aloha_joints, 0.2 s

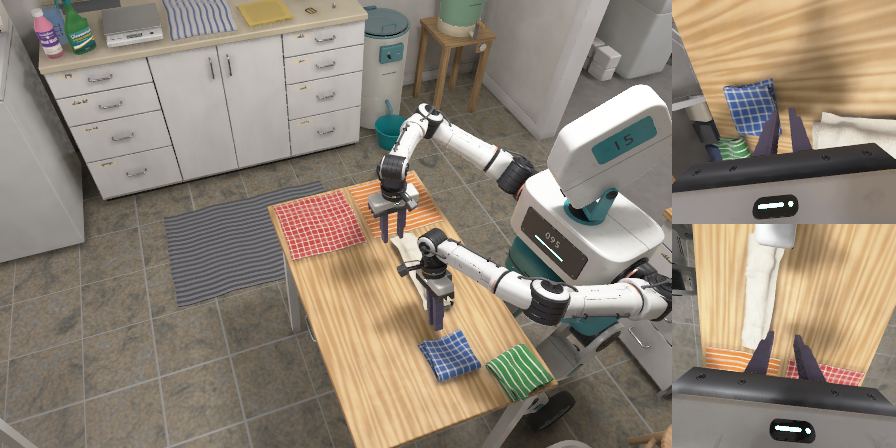R joints 121 56 -103 97 113 -100 -39, 439 -292 947, -5 6 -100, 99 -16 -6, 37. L joints 104 -14 -103 65 101 -101 66, 448 -40 838, 6 36 -93, -15 -92 -37, 18. Torso joints 227. Base. Camera 1053 468 2077, -32 -58 -75, -88 48 1
[1.812, -0.239, -1.805, 1.130, 1.760, -1.763, 1.154, 0.14, 2.108, 0.969, -1.801, 1.693, 1.971, -1.746, -0.679, 0.29, 0.227, 0.000, 0.000, 0.000]

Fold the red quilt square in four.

[1.856, -0.100, -1.709, 1.304, 1.798, -1.723, 1.211, 0.27, 2.108, 0.969, -1.801, 1.693, 1.971, -1.746, -0.680, 0.29, 0.227, 0.000, 0.000, 0.000]
